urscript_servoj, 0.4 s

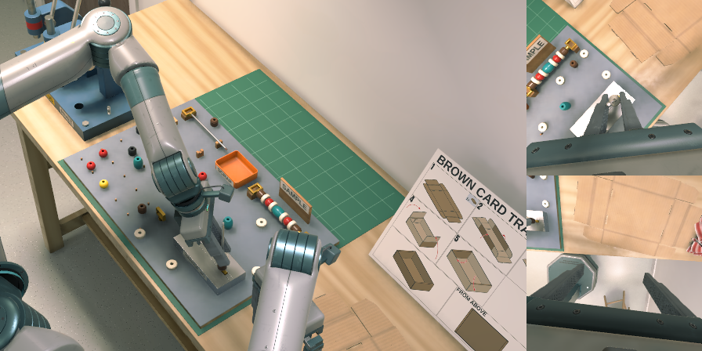R joints 111 74 -88 116 -74 107 -135, 463 -440 272, 0 0 -100, 0 -100 0, 128. L joints 100 9 -106 111 -108 65 73, 551 -109 96, 31 -22 -93, -58 -82 0, 23. Torso joints 674. Base. Camera -8 -986 1480, 40 54 -74, 84 -54 5
servoj([1.9444, 1.2829, -1.5337, 2.0261, -1.2947, 1.8747, -2.3539]) # right
rq_move(0) # right
servoj([1.7478, 0.1503, -1.8497, 1.9356, -1.8813, 1.1331, 1.2727]) # left
rq_move(208) # left
set_torso([0.674])
set_base([0.000, 0.000, 0.0000])

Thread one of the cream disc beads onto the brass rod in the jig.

servoj([1.7266, 0.1474, -1.8618, 1.9323, -1.9100, 1.1279, 1.2818]) # left
rq_move(254) # left
set_base([0.000, 0.000, -0.0002])
